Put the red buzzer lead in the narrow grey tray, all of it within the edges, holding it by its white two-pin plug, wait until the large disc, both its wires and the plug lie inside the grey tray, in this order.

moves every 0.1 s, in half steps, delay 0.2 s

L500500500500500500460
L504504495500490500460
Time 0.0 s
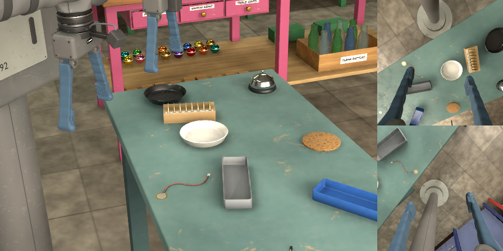C527 R445630518500600500461500408124e385567460 L480634592500600500539500592124e502588670

L511512487500474500460
L521522474500460500500
L530534462500452500460
L535542454500450500460
L540548451500448500460
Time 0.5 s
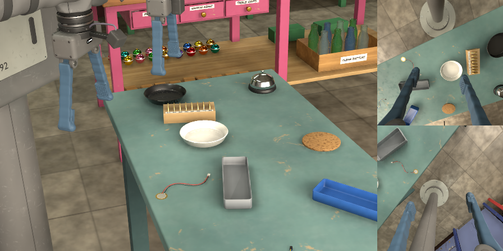C527 R445630518500600500461500408124e385567460 L482636589500600500523500597084e503590667

L541552449500448500460
L541556449498448499460
L541560449498448499473
L540562451499448497500
L538562451499448497500
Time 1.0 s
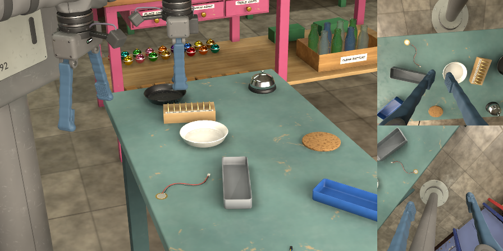C527 R445630518500600500461500408124e385567460 L490646579499600500488500599013e506597660

L538564452499448497500
L534566455498448499500
L534568457500448500500e503556465
L532570461498448499500
L530572462499448497500
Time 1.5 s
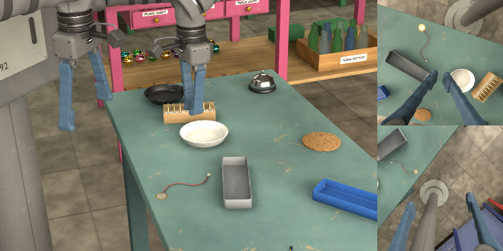C527 R445630518500600500461500408124e385567460 L497659570499600500454500589013e507605652

L528576466499448497500
L525578469501448498500
L522576472500448500500
L519570478498448499500
L513562484498448499500
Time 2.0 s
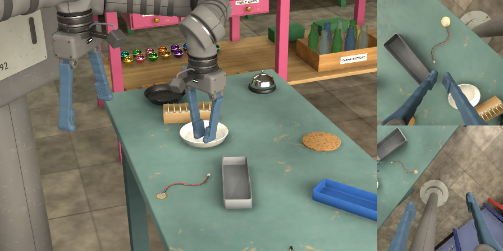C527 R445630518500600500461500408124e385567460 L503674563500600501426499567013e507616646

L509550488498448499500
L505536493498458499500
hold
L501508498501488498500
hold
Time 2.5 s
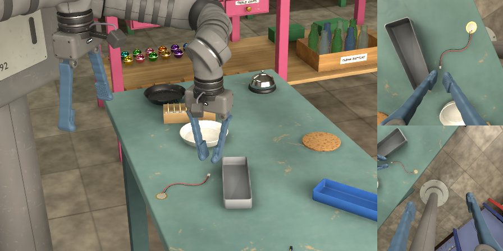C527 R445630518500600500461500408124e385567460 L504683561500600500409500541013e505624645

L500500500
hold
hold
L496506500500490500500
L489514500500474500500
L482522502500458500500e491534501
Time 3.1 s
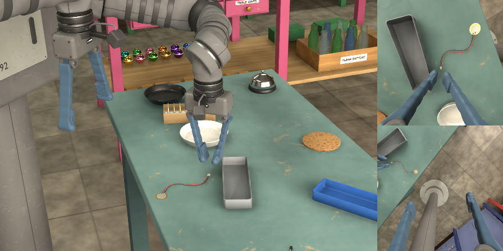C527 R445630518500600500461500408124e385567460 L504683561500600500408500539013e505624644

L478524502500450500500
L480526501500456500500
L485530501500470500500
L491528501e497512503
L496524500e500500504
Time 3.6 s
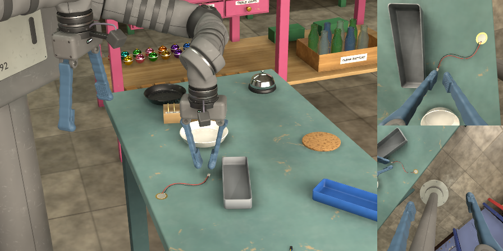C527 R445630518500600500461500408124e385567460 L501688561500600500401500513013e504630644

L499516504e502494507
L502510507
L502508511
L503508514
L503508514
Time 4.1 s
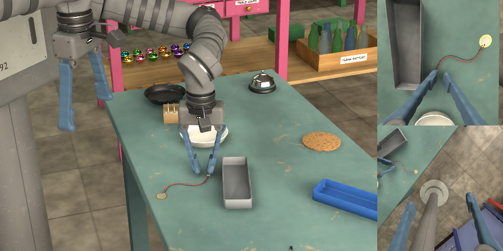C527 R445630518500600500461500408124e385567460 L500690561501600500401501510013e504630645

L501508513
L500506511
L501506509
L504502506
L510498506
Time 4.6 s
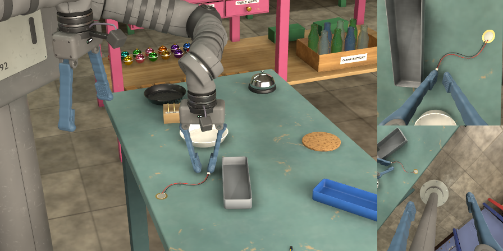C527 R445630518500600500461500408124e385567460 L501691564500600500401500510013e504630647

L514496501500498500500
L517496494
L513498477
L508500458500498500500
L500504455
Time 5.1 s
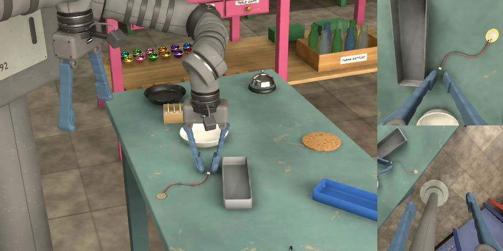C527 R445630518500600500461500408124e385567460 L503691563500600500400500510013e504629647

L497508463
hold
L499506491
hold
hold
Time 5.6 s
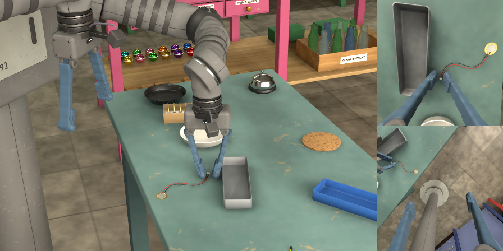C527 R445630518500600500461500408124e385567460 L503691558500600500400500509013e504629641

L499506497500500500487
hold
L499508497
hold
hold
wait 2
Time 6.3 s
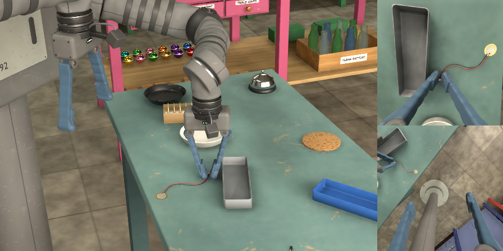C527 R445630518500600500461500408124e385567460 L503692557500600500400500509004e504630640

hold
L497492497
L490476492
L478450485
L466426476
L453406467500498500500
L441392458
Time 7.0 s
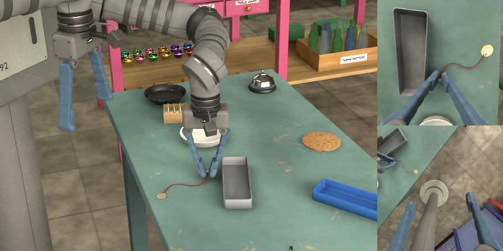C527 R445630518500600500461500408124e385567460 L501688556500600500400500509004e505627638

L433386452e506444434
L428384448500498500500e501442425
L428382448e498438422
L432378448499498502500e494430422
L448378452501498503500e493424431
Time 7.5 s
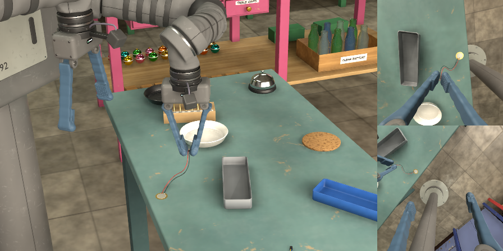C527 R445630518500600500461500408124e385567460 L490667547501600500400501507004e506616626

L467386457
L497404464500498500500
L525426469500498500500
L556452472500496500500
L578472475
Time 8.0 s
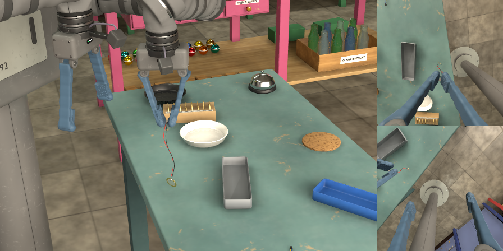C527 R445630518500600500461500408124e385567460 L482645539500600500400500506004e504601615

L600488474
L614494471498498499500e495482490
L616498472e493486484
L609500474499498497500e493488480
L592500478e492488477
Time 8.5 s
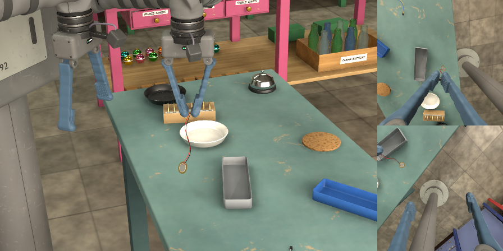C527 R445630518500600500461500408124e385567460 L499640533499600501400499504004e503596613

L577500483499498497500
L561500485
L547500490499498497500
L529500492
hold
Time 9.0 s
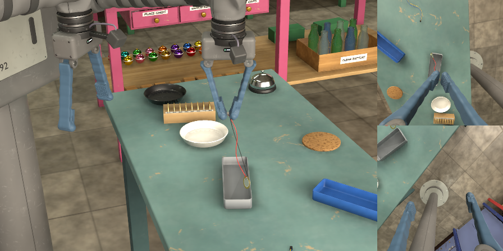C527 R445630518500600500461500408124e385567460 L515640529499600500400499503004e502593609

hold
L502500501
hold
hold
hold
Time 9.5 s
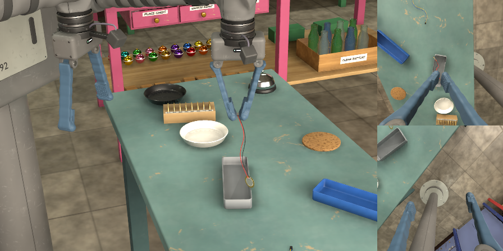C527 R445630518500600500461500408124e385567460 L518640528500600500400500503004e501593608

hold
hold
hold
hold
hold
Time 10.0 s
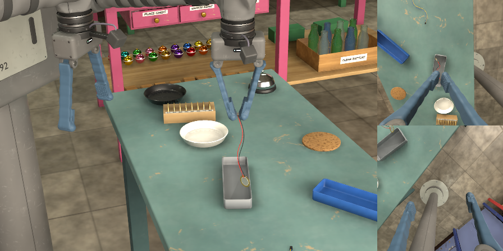C527 R445630518500600500461500408124e385567460 L518640529500600500400500503004e501593608

hold
hold
hold
hold
hold
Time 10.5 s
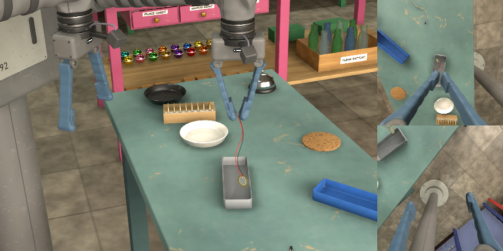C527 R445630518500600500461500408124e385567460 L518640529500600500400500503004e501593608

hold
hold
hold
hold
hold
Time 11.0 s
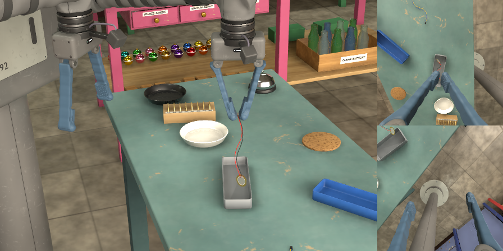C527 R445630518500600500461500408124e385567460 L518640529500600500400500503004e501593608

hold
hold
hold
hold
hold
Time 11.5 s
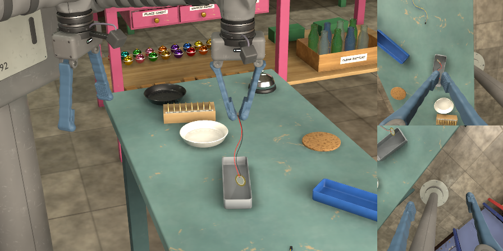C527 R445630518500600500461500408124e385567460 L518640529500600500400500503004e501593608

L500526500
L501548498
L499558480
L500550461
L499536459
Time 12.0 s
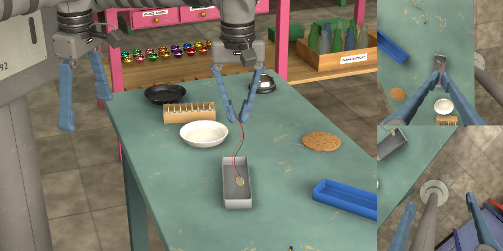C527 R445630518500600500461500408124e385567460 L518644528500600500400500503004e502596608

L499526480
L501520535
L501518586
L502524621e541536627
L501534629
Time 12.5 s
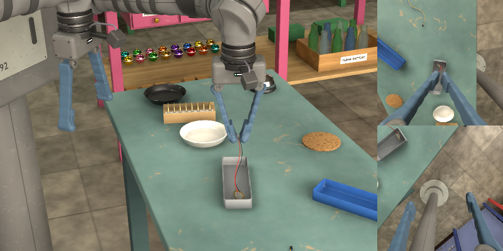C527 R445630518500600500461500408124e385567460 L518651526501600500400501503004e502600609

L501540608
L501536580
L500532556
L499526540
L501524530
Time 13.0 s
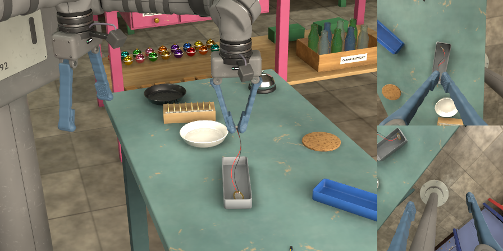C527 R445630518500600500461500408124e385567460 L518657547501600499400501503004e507607629

L501528524
L501552526
L500578532
L500600543
L500612549
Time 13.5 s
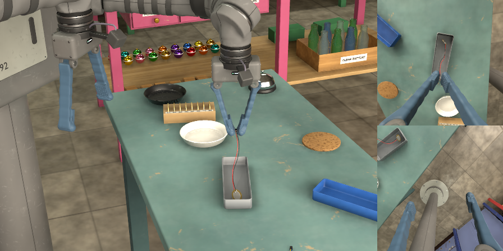C527 R445630518500600500461500408124e385567460 L519663553500600500400500503004e507611635

L501612548e489570551
L501604541e486566542
L501584526
L501560515
L500536506
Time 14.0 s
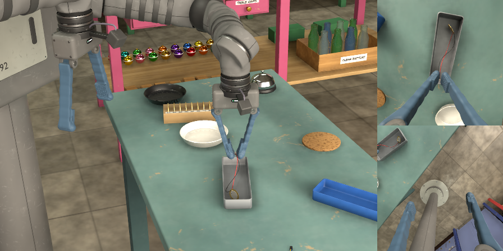C527 R445630518500600500461500408124e385567460 L519684561500600500400500503004e505624644

hold
hold
hold
hold
L500466500
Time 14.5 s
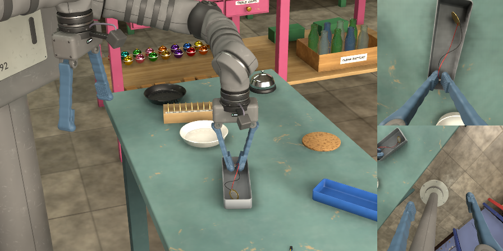C527 R445630518500600500461500408124e385567460 L519690562500600500400500503004e505626645

L502432501
L517414507
L529422513
L533448519
L525472518
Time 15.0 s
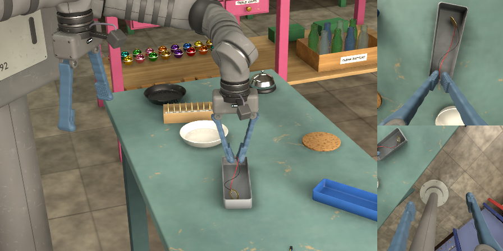C527 R445630518500600500461500408124e385567460 L520681563501600500400501503004e506620645

L509496516
L495512509
L479524494
L469532481
L473546477
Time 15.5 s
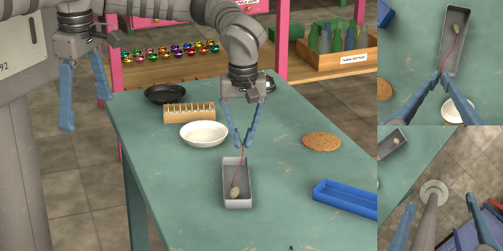C527 R445630518500600500461500408124e385567460 L523677566500600500400500503004e506619647

L482560480
L494562489
L497554497
L499534497e494526500
hold
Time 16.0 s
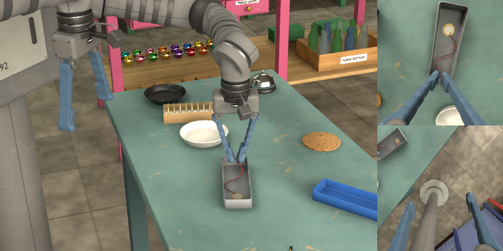C527 R445630518500600500461500408124e385567460 L519687562500600500400500503004e505624645

hold
L500502500
hold
hold
hold
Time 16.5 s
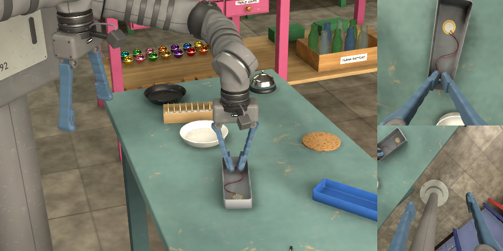C527 R445630518500600500461500408124e385567460 L519690562500600500400500503004e505626645

L500500500500498500510
L500500500500498500505
hold
hold
hold
hold
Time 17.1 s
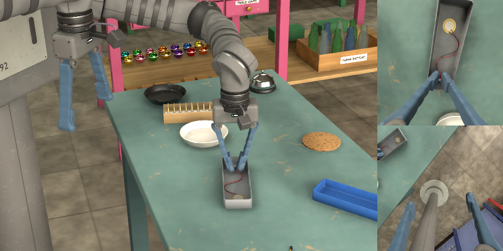C527 R445630518500600500461500408124e385567460 L519690562500600500400500502004e505627645

L500494500
L500484500
L500464500
L500440500
L500434500
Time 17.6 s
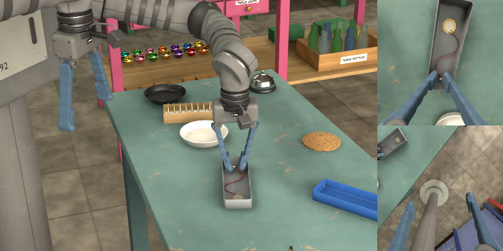C527 R445630518500600500461500408124e385567460 L519689562500600500400500502011e505625645

L500450500
hold
hold
hold
hold
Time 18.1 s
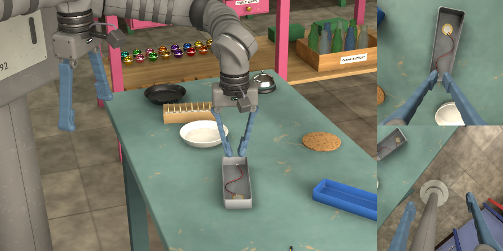C527 R445630518500600500461500408124e385567460 L519680562500600500400500502011e506620645

hold
L494470504500500500540
L486442509500500500540
L472416521500500500540
L460410532500500500540
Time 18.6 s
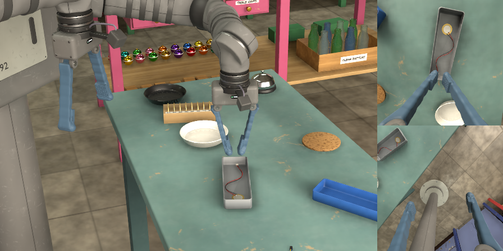C527 R446630518500600500461500408124e385567460 L518676563500600500400500502014e506619645

L453422538500500500540
L454440536502502501535
L466466526e498490521
L482484514501500503500e498498510
hold
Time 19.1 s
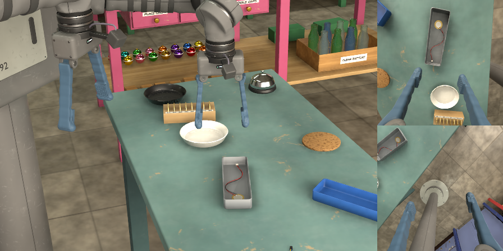C527 R445630518500600500461500408124e385567460 L510662569501600500400501502089e507611651

hold
hold
hold
hold
hold
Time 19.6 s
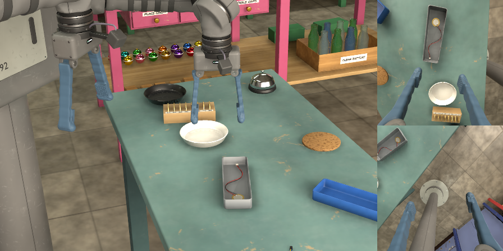C527 R445630518500600500461500408124e385567460 L509662570500600500400500502089e507612652

hold
hold
hold
hold
hold
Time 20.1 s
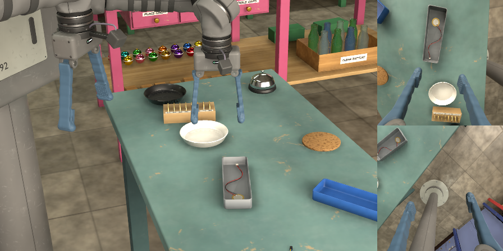C527 R445630518500600500461500408124e385567460 L509662570500600500400500502089e507612652

hold
hold
hold
hold
hold
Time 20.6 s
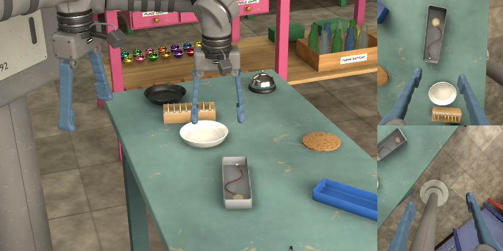C527 R445630518500600500461500408124e385567460 L509662570500600500400500502089e507612652

hold
hold
hold
hold
hold
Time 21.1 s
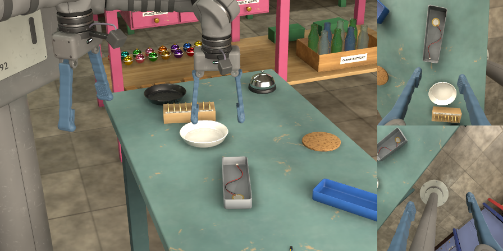C527 R445630518500600500461500408124e385567460 L509662570500600500400500502089e507612652

done
